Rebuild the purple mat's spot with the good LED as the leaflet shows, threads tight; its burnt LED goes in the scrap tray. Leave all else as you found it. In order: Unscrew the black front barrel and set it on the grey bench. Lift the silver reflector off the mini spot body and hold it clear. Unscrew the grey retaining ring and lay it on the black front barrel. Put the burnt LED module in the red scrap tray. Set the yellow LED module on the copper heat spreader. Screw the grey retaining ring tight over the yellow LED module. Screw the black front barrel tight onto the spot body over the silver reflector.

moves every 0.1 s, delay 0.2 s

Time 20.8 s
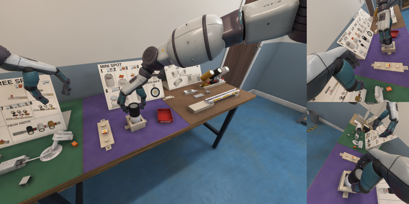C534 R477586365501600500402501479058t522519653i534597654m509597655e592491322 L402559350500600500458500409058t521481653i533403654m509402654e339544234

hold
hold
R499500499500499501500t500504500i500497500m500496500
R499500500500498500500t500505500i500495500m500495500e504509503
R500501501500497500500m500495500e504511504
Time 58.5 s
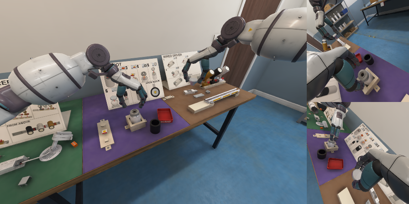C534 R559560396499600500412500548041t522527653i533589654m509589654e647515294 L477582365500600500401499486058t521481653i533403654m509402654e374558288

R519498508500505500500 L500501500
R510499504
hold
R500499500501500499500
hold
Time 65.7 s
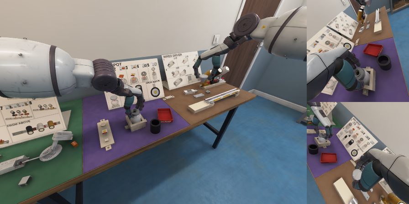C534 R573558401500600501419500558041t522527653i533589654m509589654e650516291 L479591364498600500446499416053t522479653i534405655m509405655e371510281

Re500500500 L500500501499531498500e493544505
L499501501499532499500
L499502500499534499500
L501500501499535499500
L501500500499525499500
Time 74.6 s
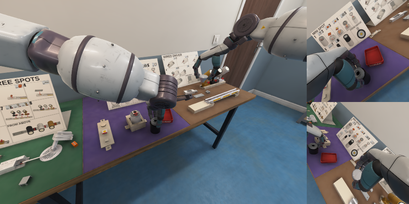C534 R573558401500600501419500558041t521527653i533589654m509589654e650516291 L506598354500600501535501406043t522475653i534412655m509412653e411500303

Lt501500500
L500500500t500499500m500497501
L500498500
L500495500
L500490500i500499500
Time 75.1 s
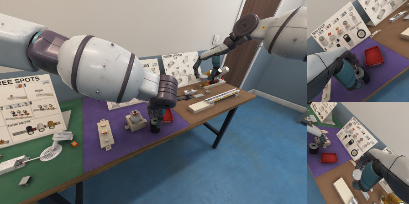C534 R573558401500600501419500558041t521527653i533589654m509589654e650516291 L506598354500600501535501406048t522477653i534409654m509408654e411500303

L500485500i500498500m500501500
L500483500e498488494
L500482500t500501500
L500482500
L500486500m500499500
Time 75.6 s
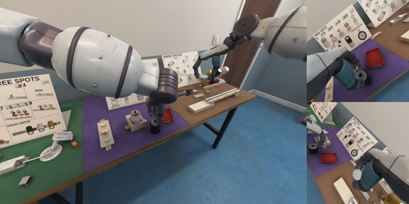C534 R573558401500600501419500558041t521527653i533589654m509589654e650516291 L506593354500600500535500406049t522477653i534408654m509407654e410497302

L500494500
hold
hold
hold
Li499498501m500501500
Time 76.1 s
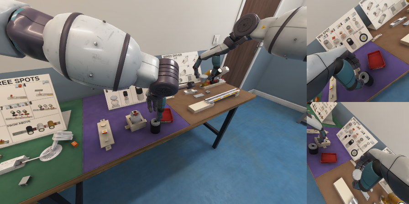C534 R573558401500600501419500558041t521527653i533589654m509589654e650516291 L506587354500600500535500406050t522477653i534407654m509406654e409494300

Lt499509501i497489502m499511496
Lt500521502i495476502m498530475
Lt500531500i493470499m499537450
Li491476496m500527450
Lt500517497i492487496m501509470
Lm501501486
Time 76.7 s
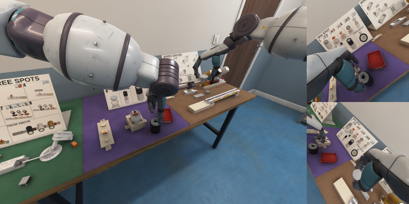C534 R573558401500600501419500558041t521527653i533589654m509589654e650516291 L506587354500600500535500406071t521502655i528379656m507442617e409494300

Lm500500494
Lm500500495
L496498502500499500500t500496501i500504501
L489495505500497500500t500492502i500508502
L479492508500494500500t500490501i500510501e489496493
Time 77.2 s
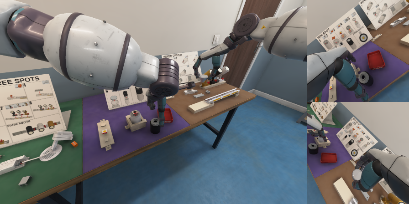C534 R573558401500600501419500558041t521527653i533589654m509589654e650516291 L506587354500600500535500406085t521514652i521371653m508446594e409494300

L469491512500492500500t500489500i500510500e484496490
L463492514500492500500t500489500i500510500e479498488
L461496515500492500500t500490500i500510500e478500488
L463499515500493500500t500495500i500506500
L468503513500494500500t500496500i500505500
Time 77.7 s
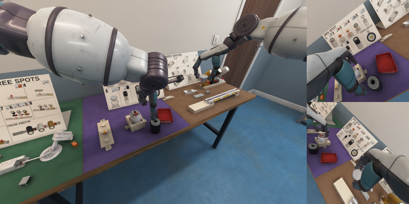C534 R573558401500600501419500558041t521527653i533589654m509589654e650516291 L494584359500600500544500410063t522499653i521385654m508446593e402493296

L476507510t500496500
L485508506500498501500t499500500
L492506503t500496500i500506500m500500498
L496503502t500499500i500501500m500500499
L498502501t500498500i500503500
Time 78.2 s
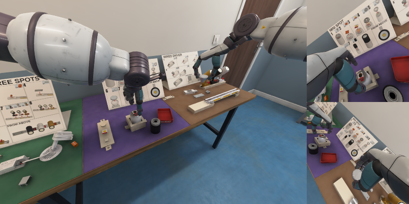C534 R573558401500600501419500558041t521527653i533589654m509589654e650516291 L479586365500600500552500414052t521492653i521393655m508446593e394496292

Li500497500m500500501
Li500498500
hold
hold
hold
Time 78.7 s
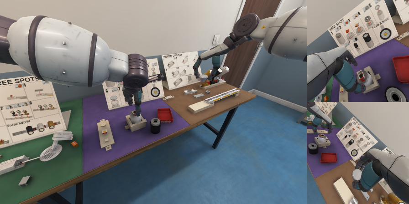C534 R573558401500600501419500558041t521527653i533589654m509589654e650516291 L478587365500600500552500415050t521490653i521394655m508446593e393496292

L500501500t500498499i500504497
Rt502511498 L500503500500501500500t501495496i501507492e501499500
L500505500t502491489i502509486
L500505500t503489482i503509483
L499506500t502492484i502509489
L499506500t501493490i502509495
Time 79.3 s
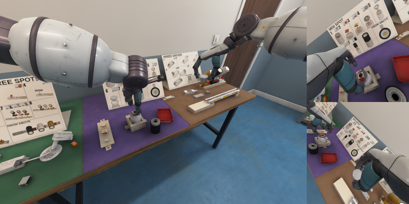C534 R573558401500600501419500558041t522527653i533589654m509589654e650516291 L478588365500600500551500414034t524480643i524405640m508446593e393496293

L500506500500501500500t500492496i501504499
L500505500t500496499i501504500
L500505500t500499500i500502500
Rt500510498 L500505500t500501500
L500506500t500497500
